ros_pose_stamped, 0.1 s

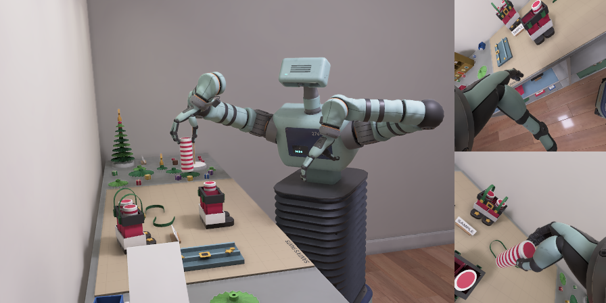R 652 -228 277, -1 -1 -100, 68 -73 0, 33, tips 13 16 104, 18 62 105, 3 61 105. L 487 178 176, -31 10 -95, -81 48 32, 81, tips 12 31 89, 18 -110 89, 4 -111 91. Base. Camera 1842 672 539, -83 -52 -20, -52 85 -3
right_pose: {position: {x: 0.6517, y: -0.2277, z: 0.2774}, orientation: {x: 0.931, y: 0.364, z: -0.005, w: 0.001}}
right_gripper: {position: 0.0332}
right_thumb: {thumb_x: 0.0132, thumb_y: 0.0158, thumb_z: 0.1042}
right_index: {index_x: 0.0181, index_y: 0.0619, index_z: 0.1052}
right_middle: {middle_x: 0.0031, middle_y: 0.0615, middle_z: 0.1052}
left_pose: {position: {x: 0.4870, y: 0.1779, z: 0.1759}, orientation: {x: 0.492, y: -0.855, z: -0.124, w: 0.110}}
left_gripper: {position: 0.0806}
left_thumb: {thumb_x: 0.0125, thumb_y: 0.0313, thumb_z: 0.0891}
left_index: {index_x: 0.0177, index_y: -0.1101, index_z: 0.0895}
left_middle: {middle_x: 0.0039, middle_y: -0.1114, middle_z: 0.0906}
base: {forward: 0.0000, left: 0.0000, turn_left: 0.000}

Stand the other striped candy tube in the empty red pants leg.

right_pose: {position: {x: 0.6610, y: -0.1747, z: 0.2769}, orientation: {x: 0.929, y: 0.370, z: -0.005, w: 0.001}}
right_gripper: {position: 0.0182}
right_thumb: {thumb_x: 0.0140, thumb_y: 0.0287, thumb_z: 0.1016}
right_index: {index_x: 0.0176, index_y: 0.0523, index_z: 0.1033}
right_middle: {middle_x: 0.0034, middle_y: 0.0563, middle_z: 0.1039}
left_pose: {position: {x: 0.4871, y: 0.1780, z: 0.1758}, orientation: {x: 0.492, y: -0.855, z: -0.123, w: 0.110}}
left_thumb: {thumb_x: 0.0127, thumb_y: 0.0311, thumb_z: 0.0890}
left_index: {index_x: 0.0178, index_y: -0.1098, index_z: 0.0903}
left_middle: {middle_x: 0.0039, middle_y: -0.1112, middle_z: 0.0907}
base: {forward: 0.0000, left: 0.0001, turn_left: 0.000}
